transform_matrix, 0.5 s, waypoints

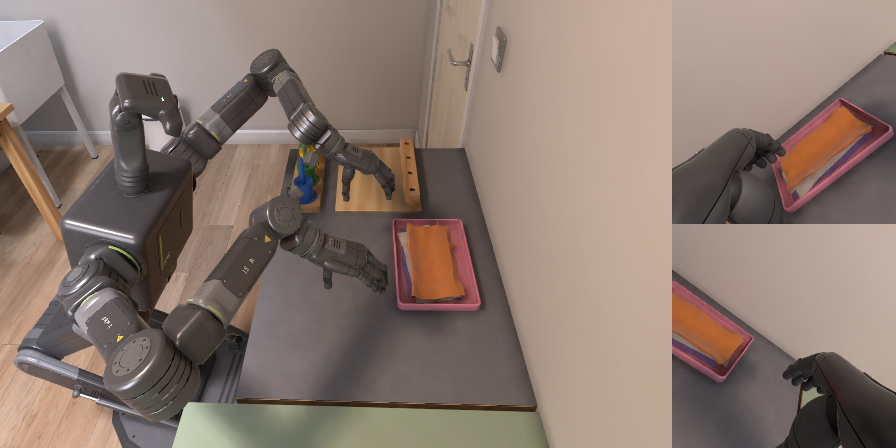R 561 -117 188, 15 3 -99, 99 8 15, 90, tips 15 -6 124, 21 100 125, 4 100 125, -13 100 122, -28 98 105. L 563 156 188, 16 -1 -99, -99 0 -16, 87, tips 15 5 125, 21 -98 125, 4 -97 125, -13 -98 122, -27 -96 107. Base. Camera 633 -726 891, -12 73 -67, 99 14 -4
right matrix: -0.080 0.985 0.152 0.561 0.997 0.076 0.032 -0.117 0.020 0.154 -0.988 0.188; gripper: 0.090; thumb: 0.015 -0.006 0.124; index: 0.021 0.100 0.125; middle: 0.004 0.100 0.125; ring: -0.013 0.100 0.122; little: -0.028 0.098 0.105
left matrix: 0.002 -0.987 0.158 0.563 -1.000 -0.004 -0.012 0.156 0.012 -0.158 -0.987 0.188; gripper: 0.087; thumb: 0.015 0.005 0.125; index: 0.021 -0.098 0.125; middle: 0.004 -0.097 0.125; ring: -0.013 -0.098 0.122; little: -0.027 -0.096 0.107
base: 0.000 0.000 0.000

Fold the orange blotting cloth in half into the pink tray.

right matrix: -0.078 0.987 0.142 0.529 0.997 0.077 0.017 -0.154 0.006 0.143 -0.990 0.197; gripper: 0.096; thumb: 0.015 -0.012 0.123; index: 0.021 0.105 0.124; middle: 0.004 0.107 0.126; ring: -0.013 0.107 0.122; little: -0.028 0.104 0.102
left matrix: -0.010 -0.989 0.144 0.533 -1.000 0.011 0.006 0.138 -0.007 -0.144 -0.990 0.198; gripper: 0.096; thumb: 0.015 0.012 0.124; index: 0.021 -0.106 0.125; middle: 0.004 -0.106 0.125; ring: -0.013 -0.107 0.121; little: -0.028 -0.104 0.102
